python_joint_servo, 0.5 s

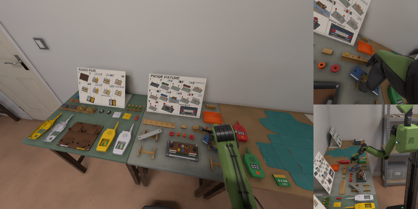R joints 8 21 116 -92 36, 493 -301 103, 0 0 -100, 84 -54 0, 41, tips 15 10 124, 15 89 125, 6 44 74, -10 40 66. Torso joints 719. Base. Camera 132 1 699, 73 2 -69, 2 -100 0
arm.servo_j([0.139, 0.363, 2.018, -1.614, 0.627])
arm.gripper.move(0.041)
arm.move_thumb(0.015, 0.010, 0.124)
arm.move_index(0.015, 0.089, 0.125)
arm.move_middle(0.006, 0.044, 0.074)
arm.move_ring(-0.010, 0.040, 0.066)
torso.move(0.719)
base.move(0.000, 0.000, 0.000)

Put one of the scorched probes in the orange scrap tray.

arm.servo_j([0.144, 0.142, 2.159, -1.674, 0.232])
arm.gripper.move(0.012)
arm.move_thumb(0.015, 0.029, 0.124)
arm.move_index(0.015, 0.065, 0.126)
arm.move_middle(0.007, 0.044, 0.075)
